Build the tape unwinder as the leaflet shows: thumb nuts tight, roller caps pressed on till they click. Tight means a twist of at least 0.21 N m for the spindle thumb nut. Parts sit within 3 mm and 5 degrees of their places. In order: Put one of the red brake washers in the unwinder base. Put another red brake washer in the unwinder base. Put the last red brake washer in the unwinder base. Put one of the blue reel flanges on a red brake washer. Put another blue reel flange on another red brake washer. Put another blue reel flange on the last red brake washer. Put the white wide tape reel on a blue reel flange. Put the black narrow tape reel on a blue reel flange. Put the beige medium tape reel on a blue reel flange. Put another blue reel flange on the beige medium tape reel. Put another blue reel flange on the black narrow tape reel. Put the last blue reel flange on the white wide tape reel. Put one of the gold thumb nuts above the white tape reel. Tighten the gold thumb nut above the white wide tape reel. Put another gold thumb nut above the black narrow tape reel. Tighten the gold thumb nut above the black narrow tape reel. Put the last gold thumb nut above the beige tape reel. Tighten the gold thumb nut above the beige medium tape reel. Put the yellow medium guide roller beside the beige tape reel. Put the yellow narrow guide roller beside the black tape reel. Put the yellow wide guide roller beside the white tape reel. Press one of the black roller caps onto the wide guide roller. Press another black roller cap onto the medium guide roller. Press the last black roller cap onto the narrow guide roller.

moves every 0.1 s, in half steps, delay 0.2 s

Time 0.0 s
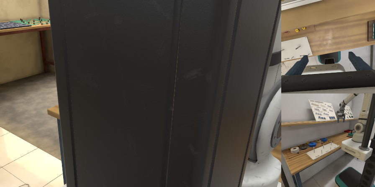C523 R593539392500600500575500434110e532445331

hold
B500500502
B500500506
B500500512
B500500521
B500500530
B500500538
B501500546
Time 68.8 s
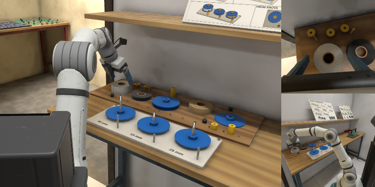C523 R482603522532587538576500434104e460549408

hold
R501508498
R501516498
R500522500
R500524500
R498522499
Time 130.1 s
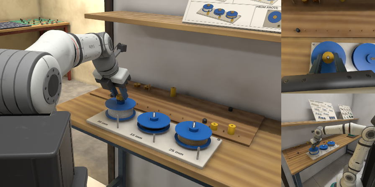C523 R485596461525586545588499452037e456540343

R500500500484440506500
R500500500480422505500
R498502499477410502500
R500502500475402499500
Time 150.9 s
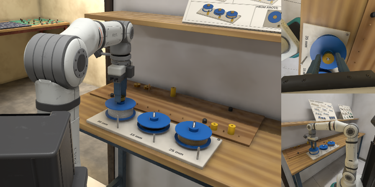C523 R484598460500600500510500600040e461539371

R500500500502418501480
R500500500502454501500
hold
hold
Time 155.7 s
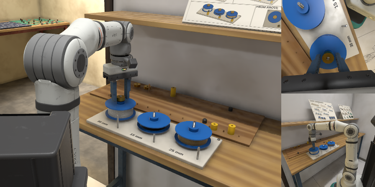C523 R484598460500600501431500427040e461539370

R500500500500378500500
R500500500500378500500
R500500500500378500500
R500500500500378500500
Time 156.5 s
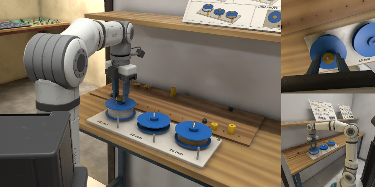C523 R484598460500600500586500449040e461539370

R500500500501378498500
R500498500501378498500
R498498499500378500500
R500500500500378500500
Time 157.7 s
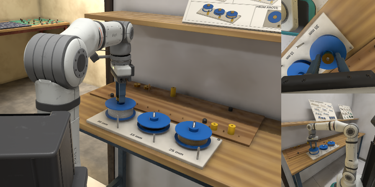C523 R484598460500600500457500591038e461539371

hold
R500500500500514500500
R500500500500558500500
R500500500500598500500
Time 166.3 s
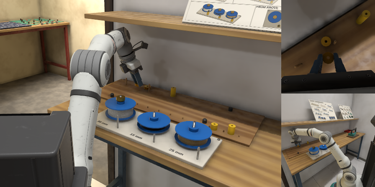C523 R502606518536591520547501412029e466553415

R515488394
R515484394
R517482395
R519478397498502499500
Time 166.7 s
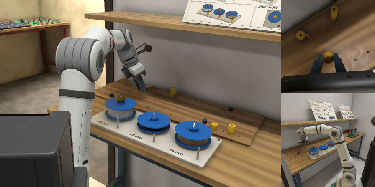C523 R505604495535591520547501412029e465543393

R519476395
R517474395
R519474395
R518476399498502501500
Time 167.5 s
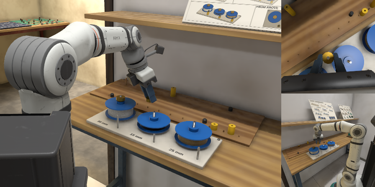C523 R512595452535592519546501411029e456538356

R508504450
R506510471
R504512487
R501508496
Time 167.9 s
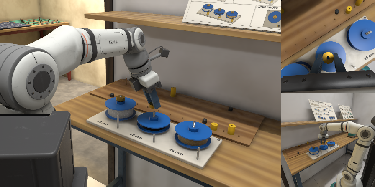C523 R514596441535592518546500411029e451539348

hold
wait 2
R499502502
R501504502
R502506501
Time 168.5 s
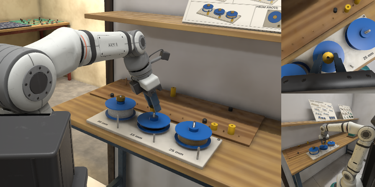C523 R514597441535592518546500411029e451540348

R500506500
R500506500
R500506500
R500504500
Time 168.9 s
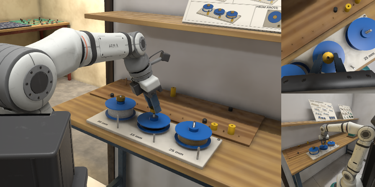C523 R514598441535592518546500411029e451539348

hold
hold
hold
R500504500
R500508500
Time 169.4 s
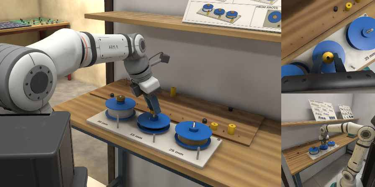C523 R514599441535592518546500411029e451539348

R500512500
R500512500500502500510
hold
R502500501499494502500
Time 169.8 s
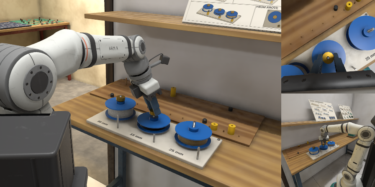C523 R514601441535592518546500411029e451539348

R500500500496462505500
R498500499491428510500
R498500499488408511500
R500502500485402510500
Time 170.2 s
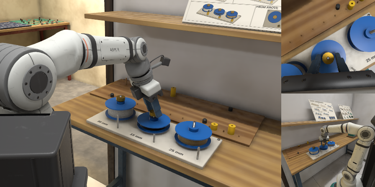C523 R514601441529593522561500421039e450539348

R500502500483398508500
R500502500482398505500
R498502499481398501500
R498502499482398497500
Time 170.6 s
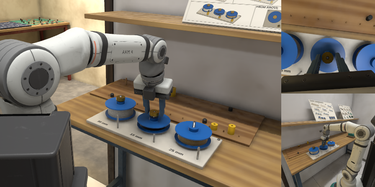C523 R514602441505597523598500480039e454538356

R498502499483398495500
R498502499484398491500
R498502499485398487500
R498500499487400486500
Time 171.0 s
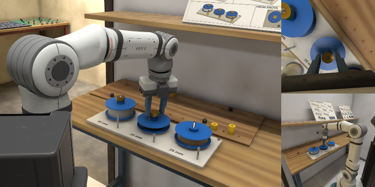C523 R513602440495599509585500552039e459538363

R498502499493400490500
R500500500499400496500
R501500498500398500500
R500500500500398500500
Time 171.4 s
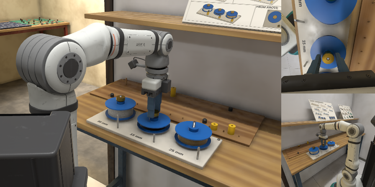C523 R513602440500600500528500596039e460538364

R500500500500398500500
R500498500500402500480
R500498500500432500500
hold
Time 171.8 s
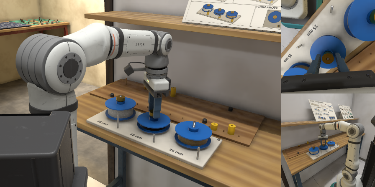C523 R513602440500600500456500590039e460538364

hold
R500500500502504501500
R500502500502540501500
R500502500500586500500
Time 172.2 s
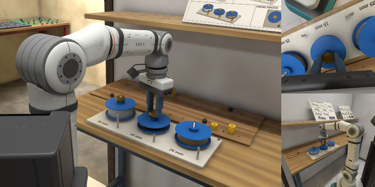C523 R513602440500600500438500578030e460538364

R500504500500614500500
R500504500500620500500
R500504500499622502500
R500504500499622502500
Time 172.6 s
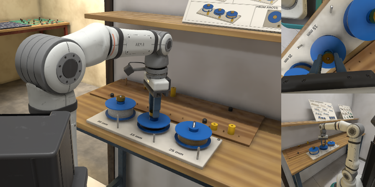C523 R513602440501600501496499600030e460538364

R500504500500622500500
R500504500500622500500
R501504498499622502500
R501502498499622502500
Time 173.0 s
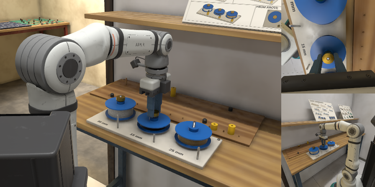C523 R513602440501600501574499567030e460538364

R501502498498622499500
R500502500498622499500
R500502500500622500500
R500502500500622500500
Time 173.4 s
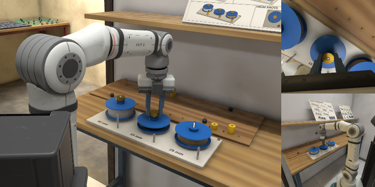C523 R513602440500600500599500484029e460538364

R500502500500622500500
R500502500500622500500
R500502500500620500500
R500502500500620500500
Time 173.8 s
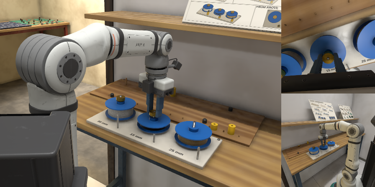C523 R513602440500600500550500413029e460538364

R500502500500622500500
R500502500500622500500
R500502500500622500500
R500502500500622500500
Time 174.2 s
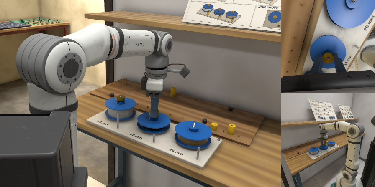C523 R513602440500600500465500406029e460538365

R500502500500622500500
R500502500500620500500
R500502500500620500500
R500502500500618500500
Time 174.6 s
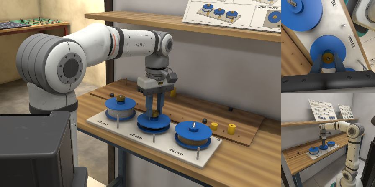C523 R513602440500600500405500468029e460538365

R500502500500582500500
R498502499500536500500
hold
hold
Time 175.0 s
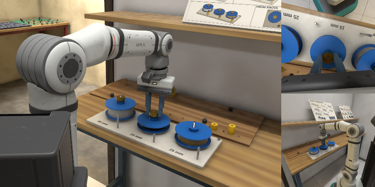C523 R513602440500600500407500536029e460538364

R500502500500498500510
hold
hold
R500502500500500500500
R498500499500496500500
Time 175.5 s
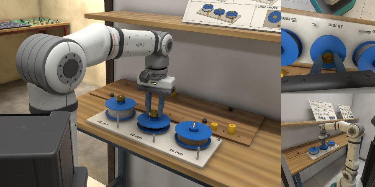C523 R513603440500600500407500537037e460538365

R498498499500460500500
R500496500500412500500
R500498500500386500500
R500500500500378500500
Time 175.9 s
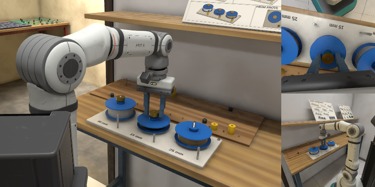C523 R513603440500600500402500518039e460538364

R500500500500378500500
R500500500500378500500
R500500500500378500500
R500500500500378500500
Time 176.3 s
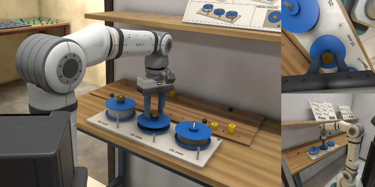C523 R513603440500600500424500435039e460538364

R500500500500378500500
R500500500500378500500
R500498500500378500500
R500500500500378500500
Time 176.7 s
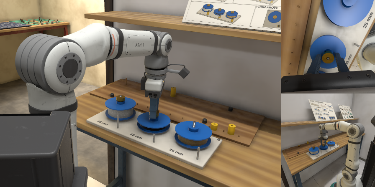C523 R513603440501600500503500400039e460538364

R500500500500378500500
R500500500498378499500
R500500500498378499500
R500500500500376500500
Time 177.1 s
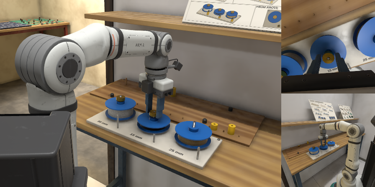C523 R513603440500600501580500439039e460538364

R500500500500376500500
R500498500500378500500
R500500500500378500500
R501500498500378500500
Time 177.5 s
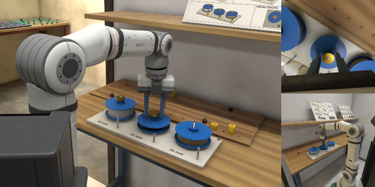C523 R513603440500600500597500525039e460538364

R500500500500378500500
R500500500500380500500
R500500500500390500500
R500500500500404500480
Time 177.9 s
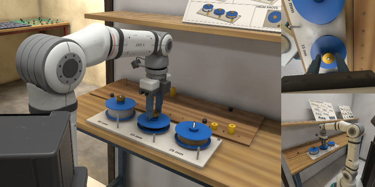C523 R513603440500600500542500591039e460538364

R500498500500438500500
R500500500500474500500
hold
hold
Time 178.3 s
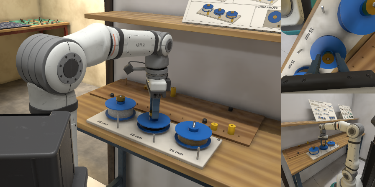C523 R513602440500600500486500599039e460538364

hold
hold
hold
R500498500500504500500
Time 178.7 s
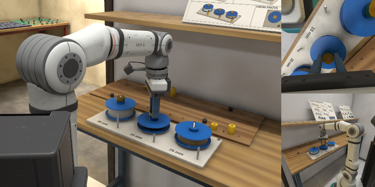C523 R513603440500600500485500599031e460538364

R500498500500540500500
R500498500500586500500
R500498500500612500500
R500500500500618500500
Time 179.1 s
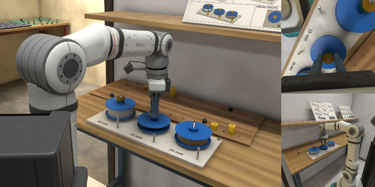C523 R513603440500600500515500599031e460538364

R500500500500620500500
R500500500500620500500
R501498498500620500500
R501498498500620500500
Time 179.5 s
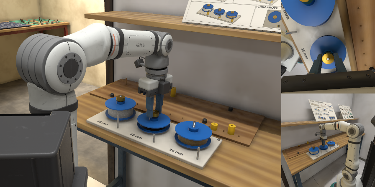C523 R513603440500600500585500552031e460538364

R501498498500618500500
R499498498500618500500
R499498498500620500500
R499498498500620500500
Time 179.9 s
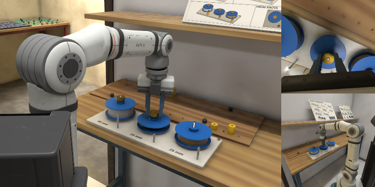C523 R513603440500600501595500469031e460538364

R498498499499620502500
R498498499499620502500
R498498499499620502500
R498498499500618500500
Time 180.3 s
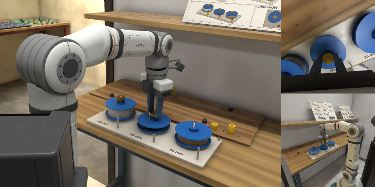C523 R513603440500600500537500407031e460538364

R498498499500618500500
R498500499500620500500
R498500499500620500500
R498500501500620500500
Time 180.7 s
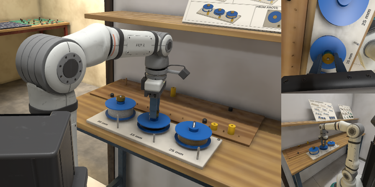C523 R513603440501600500453500412031e460538364

R498500501500620500500
R498500501502620501500
R498500501502618501500
R499498502500616500500
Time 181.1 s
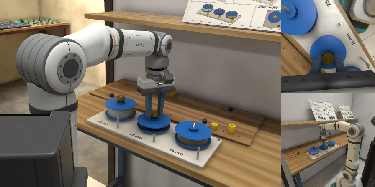C523 R513603440500600500402500480031e460538364

R499498502500580500500
R499498502500534500500
hold
hold
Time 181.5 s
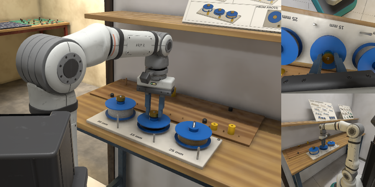C523 R513603440500600500407500536031e460538365

R499498502502500501510
R499498502502500501509
hold
R500500500
R500500500500496500500
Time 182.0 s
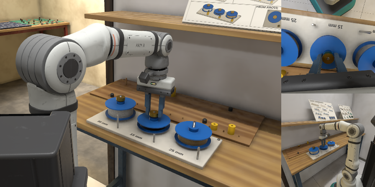C523 R513603440500600500407500537040e460538364

R500500500500460500500
R500500500500412500500
R500500500500384500500
R500500500500378500500
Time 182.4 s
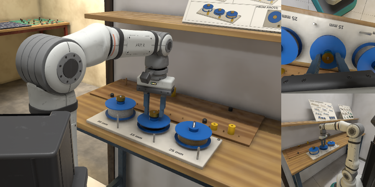C523 R513603440500600500402500518040e460538364

R500500500500378500500
R500500500500378500500
R500500500500378500500
R500500500500378500500
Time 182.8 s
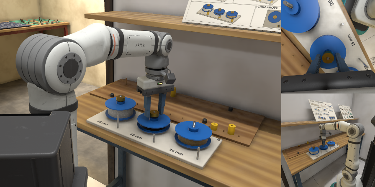C523 R513603440500600500424500435040e460538364

R500500500500378500500
R500500500500378500500
R500498500500378500500
R501498498500378500500
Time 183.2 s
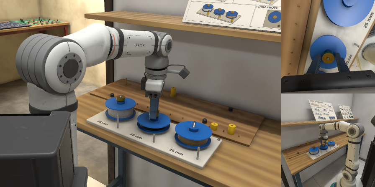C523 R513603440500600500503500400040e460538364

R501500498500378500500
R500500500500378500500
R499500502500378500500
R500500500500378500500
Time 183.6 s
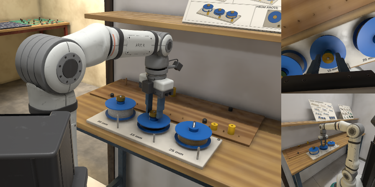C523 R513603440500600501580500440040e460538364

R500500500500378500500
R500500500500378500500
R500500500501378498500
R500500500501378498500
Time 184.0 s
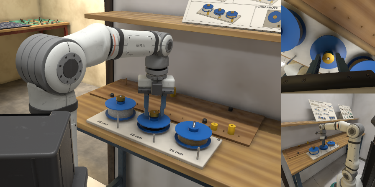C523 R513603440500600500597500524040e460538365

R500498500500378500500
R500500500500378500500
R500500500500388500500
R500500500500404500480
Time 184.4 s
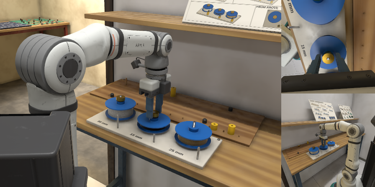C523 R513603440500600500542500591040e460538364

R500500500500440500500
R500500500500476500500
hold
R500500500
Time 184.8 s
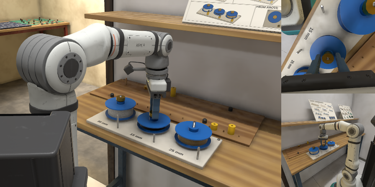C523 R513603440500600500486500599036e460538365

hold
R500500500500502500500
R500500500500538500500
R500500500500586500500
R500500500500614500500
